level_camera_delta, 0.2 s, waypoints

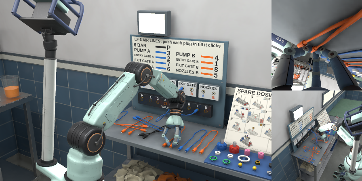R 166 804 1482, -13 82 -56, 96 -5 -29, 4, tips 0 -22 144, 2 1 145, -6 0 146. Base. Camera 1677, -1 32 95, 100 3 0

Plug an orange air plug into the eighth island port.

R500504500500500499541t500532479i462478453m542479451 B500500500
